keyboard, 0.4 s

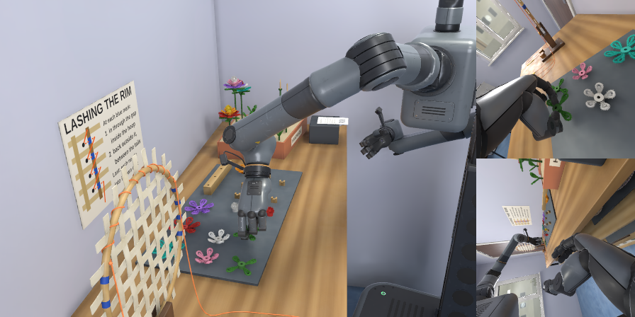R 441 550 1334, -9 -44 -89, -83 53 -18, 50, tips 17 13 124, 27 79 125, 6 80 125, -16 80 121. L 2 586 856, 3 100 -1, 15 0 99, 4, tips 17 -31 107, 25 -58 109, 6 -45 64, -13 -42 57. Base. Camera 1491, -2 41 91, 100 5 0

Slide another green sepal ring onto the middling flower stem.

L> a28 r45 w60 k2 e21 l8 x4
